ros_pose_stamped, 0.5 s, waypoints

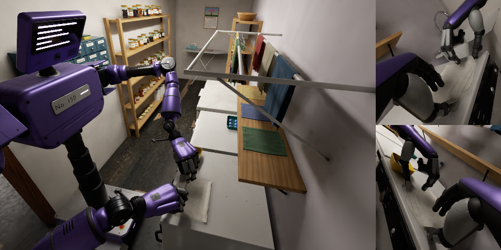R 756 -195 48, 29 29 -91, 66 63 41, 55, tips 26 42 217, 41 123 219, 11 123 219, -17 70 116, -37 68 104. L 776 7 47, 29 -29 -91, -63 66 -41, 54, tips 26 -42 217, 41 -122 219, 11 -122 219, -18 -71 116, -38 -69 104. Camera 922 -715 936, -17 81 -56, 98 22 3
right_pose: {position: {x: 0.7561, y: -0.1946, z: 0.0482}, orientation: {x: 0.383, y: 0.900, z: 0.193, w: 0.081}}
right_gripper: {position: 0.0553}
right_thumb: {thumb_x: 0.0261, thumb_y: 0.0415, thumb_z: 0.2174}
right_index: {index_x: 0.0415, index_y: 0.1228, index_z: 0.2193}
right_middle: {middle_x: 0.0107, middle_y: 0.1232, middle_z: 0.2188}
right_ring: {ring_x: -0.0174, ring_y: 0.0705, ring_z: 0.1158}
right_little: {little_x: -0.0374, little_y: 0.0685, little_z: 0.1040}
left_pose: {position: {x: 0.7763, y: 0.0072, z: 0.0474}, orientation: {x: -0.366, y: 0.907, z: -0.194, w: 0.079}}
left_gripper: {position: 0.0542}
left_thumb: {thumb_x: 0.0264, thumb_y: -0.0420, thumb_z: 0.2174}
left_index: {index_x: 0.0412, index_y: -0.1223, index_z: 0.2191}
left_middle: {middle_x: 0.0110, middle_y: -0.1224, middle_z: 0.2192}
left_ring: {ring_x: -0.0176, ring_y: -0.0706, ring_z: 0.1156}
left_little: {little_x: -0.0375, little_y: -0.0686, little_z: 0.1037}

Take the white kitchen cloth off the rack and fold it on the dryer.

right_pose: {position: {x: 0.7261, y: -0.2230, z: 0.0820}, orientation: {x: 0.382, y: 0.900, z: 0.193, w: 0.080}}
right_gripper: {position: 0.0597}
right_thumb: {thumb_x: 0.0262, thumb_y: 0.0389, thumb_z: 0.2173}
right_index: {index_x: 0.0415, index_y: 0.1250, index_z: 0.2193}
right_middle: {middle_x: 0.0107, middle_y: 0.1255, middle_z: 0.2187}
right_ring: {ring_x: -0.0175, ring_y: 0.0705, ring_z: 0.1160}
right_little: {little_x: -0.0369, little_y: 0.0685, little_z: 0.1040}
left_pose: {position: {x: 0.7471, y: 0.0374, z: 0.0813}, orientation: {x: -0.366, y: 0.907, z: -0.194, w: 0.079}}
left_gripper: {position: 0.0607}
left_thumb: {thumb_x: 0.0264, thumb_y: -0.0381, thumb_z: 0.2174}
left_index: {index_x: 0.0412, index_y: -0.1244, index_z: 0.2191}
left_middle: {middle_x: 0.0110, middle_y: -0.1247, middle_z: 0.2191}
left_ring: {ring_x: -0.0177, ring_y: -0.0707, ring_z: 0.1156}
left_little: {little_x: -0.0371, little_y: -0.0684, little_z: 0.1040}
